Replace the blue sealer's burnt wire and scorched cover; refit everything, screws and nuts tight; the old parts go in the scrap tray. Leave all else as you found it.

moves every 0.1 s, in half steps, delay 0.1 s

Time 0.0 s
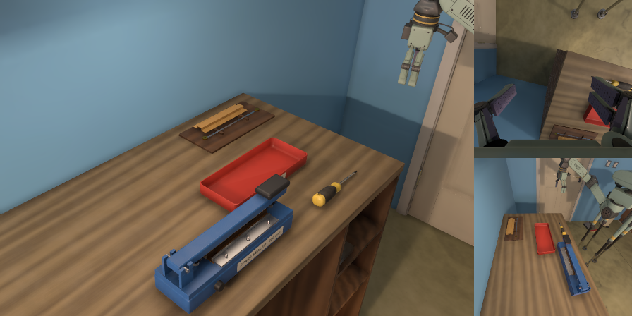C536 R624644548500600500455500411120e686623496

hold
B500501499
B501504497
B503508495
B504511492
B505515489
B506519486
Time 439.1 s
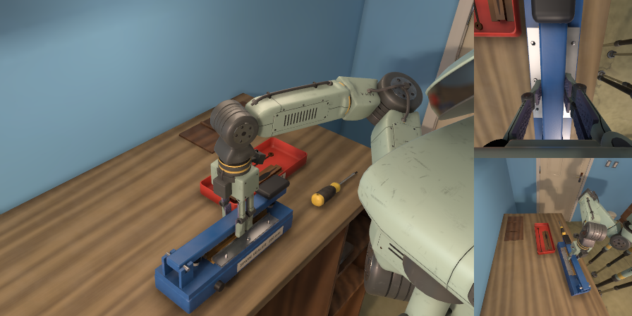C536 R505679436505600506575500434034e584622469

R500502500504500498500
R500500500504500498500
hold
hold
hold
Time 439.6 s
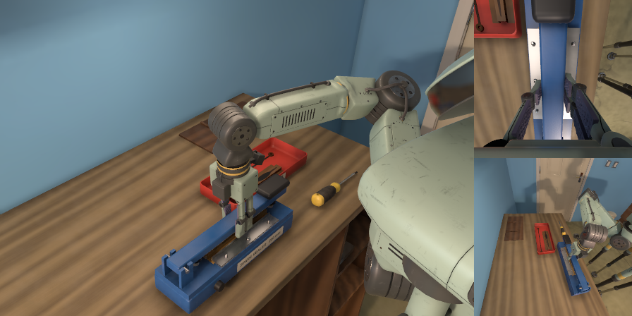C536 R505679437506599508575501434034e583622469

R501500498500500500521
Re500494497
R500500500
hold
hold
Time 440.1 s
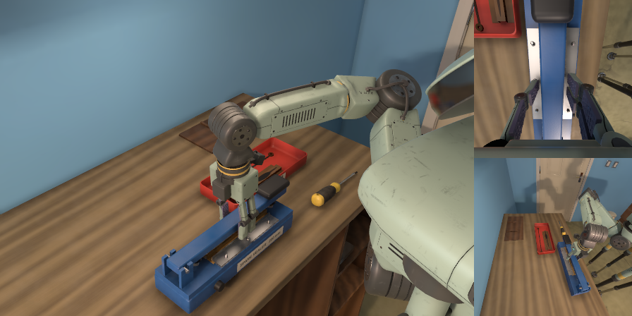C536 R505679436506599508575501434056e583621468

hold
R500482500497500500504
R498452499496500502500
R498428496494500505500e510482490
R496418495493500507500e511480488
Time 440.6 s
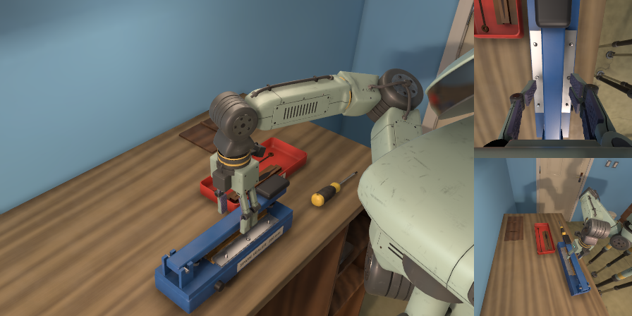C536 R504670436504600505575500434060e585619467

R495418497494500505500e505480489
R495424497494500505500e503482490
R497442498495500504500e500486493
R501476498e500494497
Re500498500
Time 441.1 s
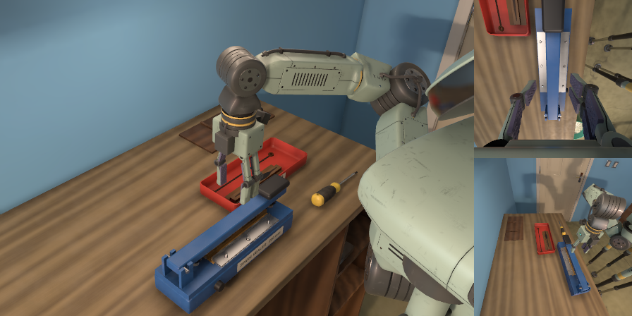C536 R504653435500600500575500434060e586615465

hold
hold
hold
hold
hold
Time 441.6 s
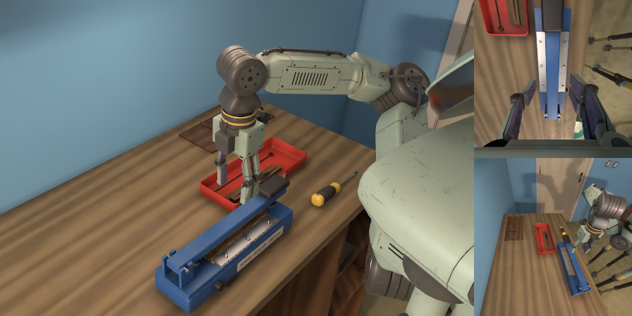C536 R504654435500600500575500434060e586615465

hold
hold
hold
hold
hold
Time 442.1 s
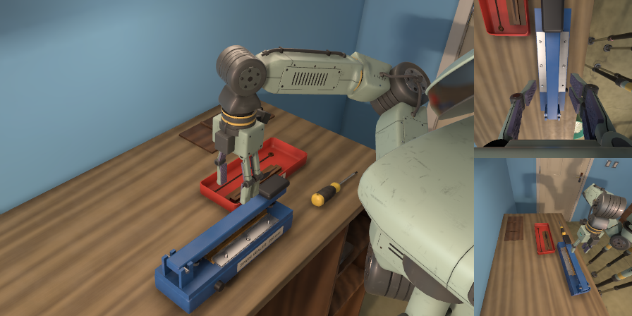C536 R504654435500600500575500434060e586615465

done
